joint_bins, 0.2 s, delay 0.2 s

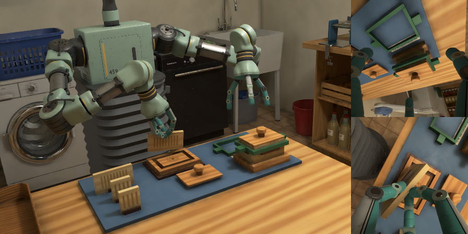R joints 66 20 -62 108 -140 117 -137, 440 13 125, -4 34 -94, 100 -1 -5, 6, tips 0 -15 147, 2 7 142, -10 5 145. L joints 52 57 -32 117 -148 121 93, 498 316 176, 37 -17 -91, 4 98 -17, 140, tips 0 78 147, 67 -39 147, -68 -39 147. Torso joints 346. Base. Camera 1539 -467 622, -85 40 -35, 45 89 -8

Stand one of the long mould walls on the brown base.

127 129 125 128 127 123 126 10 128 128 128 128 128 128 128 128 128 128 128 128 128 128 128 128 251 128 128 128 128 128 128 128 128 128 128 128 128 128
